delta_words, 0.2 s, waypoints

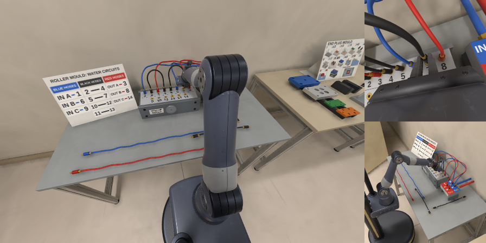R 9 470 718, -14 70 70, 98 0 20, 15. Base. Head -11 50. Camera 1425, 0 77 64, 100 0 0

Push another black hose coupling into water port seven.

R left 1 down 8 close 15
